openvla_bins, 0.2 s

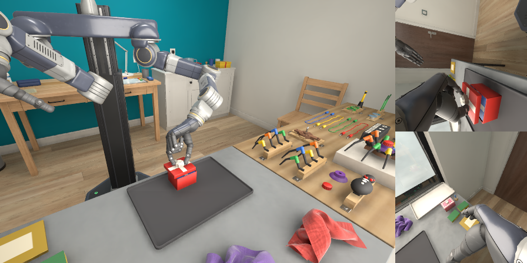R -361 -15 391, 63 70 32, -38 65 -66, 96, tips 15 -12 123, 21 106 124, 4 106 125, -13 107 122, -28 104 102. L -59 94 609, 6 98 -21, 99 -2 16, 13, tips 15 -26 124, 15 -64 125, 7 -44 67, -10 -42 59, -22 -40 54. Base. Camera 451, 4 -89 -45

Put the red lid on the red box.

128 128 128 128 128 128 255 128 128 128 128 128 128 128 128 128 128 128 128 128 128 128 134 128 131 126 134 131 0 128 128 128 128 128 128 128 128 128 128 128 128 128 128 128 128 128 128
